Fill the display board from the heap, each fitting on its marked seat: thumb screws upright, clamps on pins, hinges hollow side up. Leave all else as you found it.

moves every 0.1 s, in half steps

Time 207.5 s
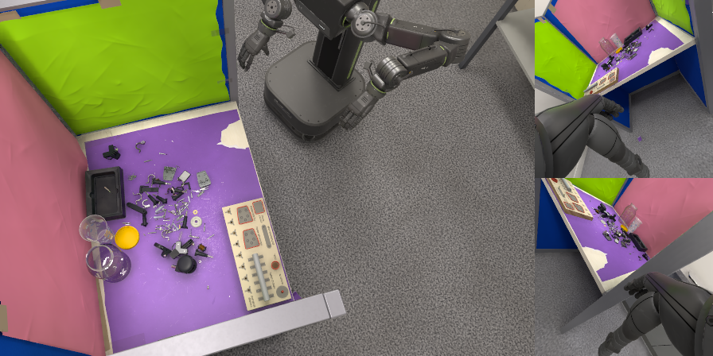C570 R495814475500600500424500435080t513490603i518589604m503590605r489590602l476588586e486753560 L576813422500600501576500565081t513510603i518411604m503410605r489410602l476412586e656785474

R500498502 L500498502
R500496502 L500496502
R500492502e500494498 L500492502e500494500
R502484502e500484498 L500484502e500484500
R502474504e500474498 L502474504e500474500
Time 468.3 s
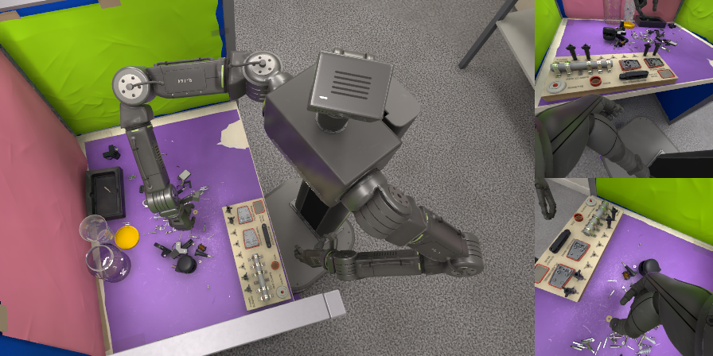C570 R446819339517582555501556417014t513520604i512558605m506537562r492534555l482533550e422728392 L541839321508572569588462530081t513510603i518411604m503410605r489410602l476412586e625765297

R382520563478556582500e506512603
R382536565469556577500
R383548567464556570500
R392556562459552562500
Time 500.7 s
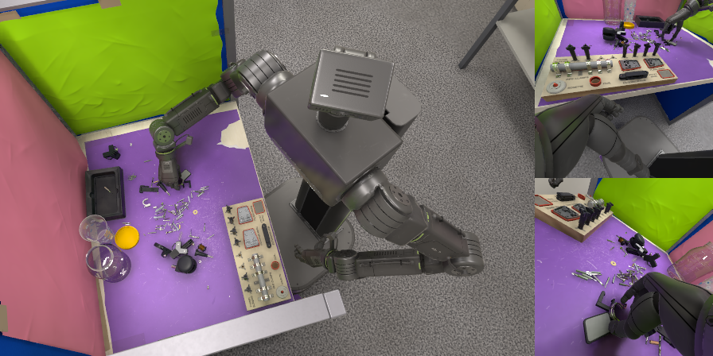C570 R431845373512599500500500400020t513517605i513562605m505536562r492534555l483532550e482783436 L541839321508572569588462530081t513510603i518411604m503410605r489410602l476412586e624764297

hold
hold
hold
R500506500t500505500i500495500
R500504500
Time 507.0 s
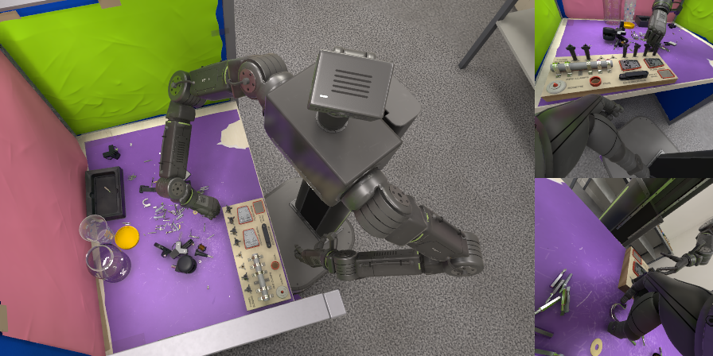C570 R458845346502598480600498498023t513514605i513563606m505536558r491534552l482534547e446771417 L541839321508572569588462530081t513510603i518411604m503410605r489410602l476412586e625765297

Rm500500504r500500502l501499502
Rl501499502
Rr500500502
Rm500500501l500500501
Rr500500502
hold
Rl500500501
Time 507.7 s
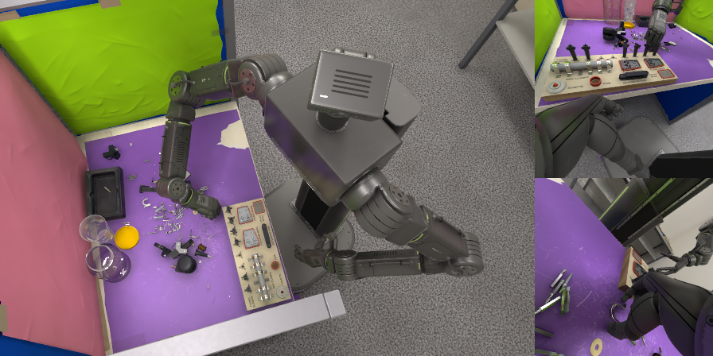C570 R458845346502598480600498498024t513514605i513565606m505536562r491534555l482532550e446771417 L541839321508572569588462530081t513510603i518411604m503410605r489410602l476412586e625765297

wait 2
R502496502
R501480506
R501460510500502498500
R502446502505516495500
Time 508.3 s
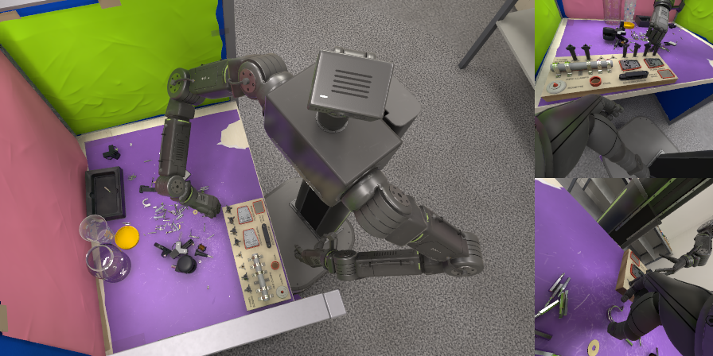C570 R458842347502598480600497497024t513514605i513565606m505536562r491534555l482532550e446770419 L541839321508572569588462530081t513510603i518411604m503410605r489410602l476412586e625765297

R501446490510534487500
R500458470516556480500
R499472456519574474500
R500484448521586472500
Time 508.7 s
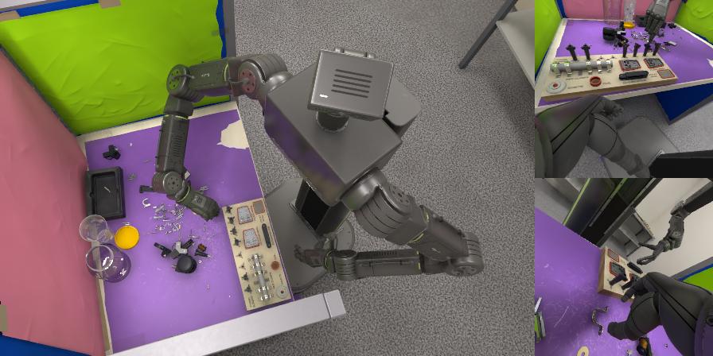C570 R459836343507599487594489468024t513514605i513565606m505536562r491534555l482532550e445769421 L541839321508572569588462530081t513510603i518411604m503410605r489410602l476412586e625765297

R502490446523592473500
R504492448523596473500
R506492450521596474500
R505492454521598478500
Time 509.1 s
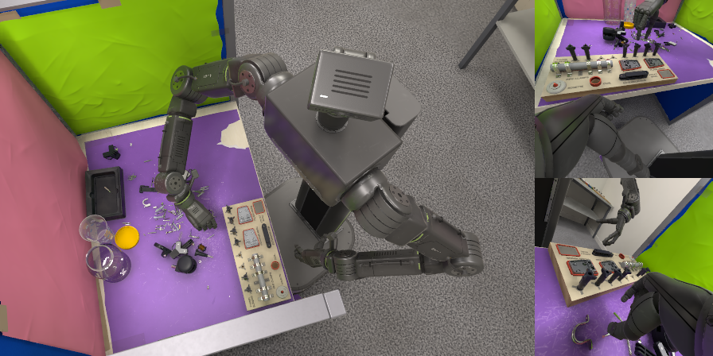C570 R459835335516598494565484425024t513514605i513565606m505536562r491534555l482532550e448771421 L541839321508572569588462530081t513510603i518411604m503410605r489410602l476412586e625765297

R505492458518598480500
R506494464518598482500
R507494471516598482500
R509494477514598484500
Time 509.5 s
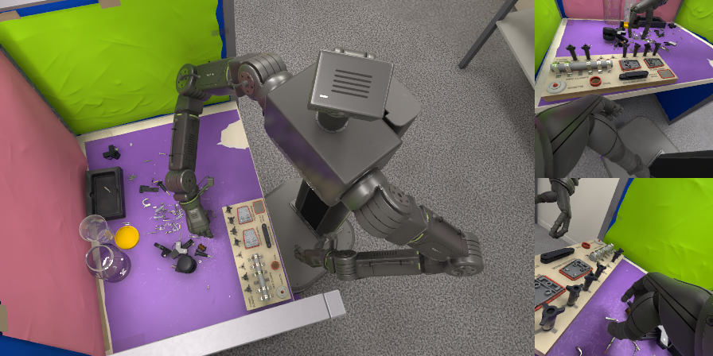C570 R460834329523597494518490402024t513514605i513565606m505536562r491534555l482532550e451773424 L541839321508572569588462530081t513510603i518411604m503410605r489410602l476412586e625765297

R508492483512600485500
R507494491512600487500
R506494501510602487500
R503498512507602489500
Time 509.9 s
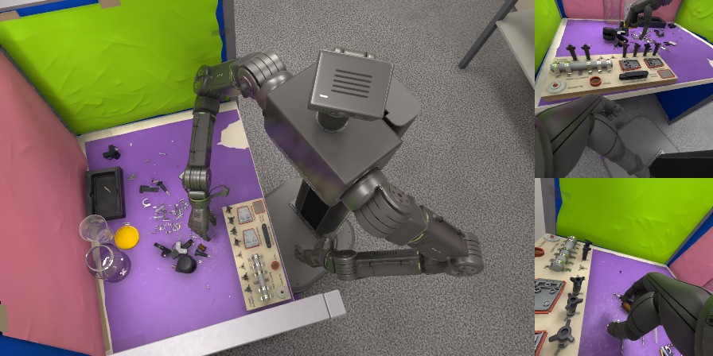C570 R462833327526596488466497406024t513514605i513565606m505536562r491534555l482532550e462779428 L541839321508572569588462530081t513510603i518411604m503410605r489410602l476412586e625765297

R501500524503604490500
R498502538501604490500
R496504552497604492500
R494508568493604493500
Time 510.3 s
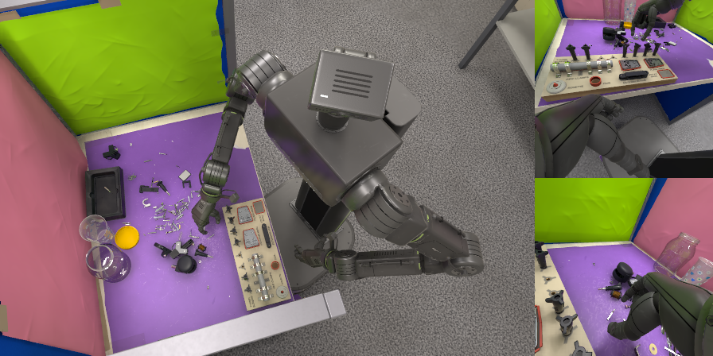C570 R461833332522594474422501437024t513514605i513565606m505536562r491534555l482532550e485787431 L541839321508572569588462530081t513510603i518411604m503410605r489410602l476412586e624765297

R493512580489600495500
R489514589484592496500
R489516589484582498500
R490516583484568498500e625470501
